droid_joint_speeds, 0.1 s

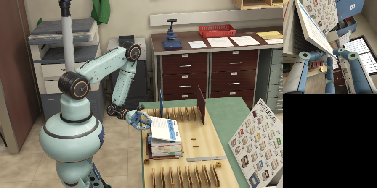R joints -41 69 135 84 -94 77, 358 2 134, 75 -66 -4, -49 -59 64, 19, tips 0 -19 146, 15 9 146, -14 8 146. Torso joints 321. Base. Camera 309 -1528 1058, 1 90 -44, 100 -4 -5

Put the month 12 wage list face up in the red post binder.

[-0.30, 0.01, 0.19, 0.28, 0.12, 0.22, 0.82, 0.000, -0.010, 0.001, 0.000, 0.000, 0.000, 0.000, 0.000, 0.000, 0.000, 0.000, 0.000, 0.00]
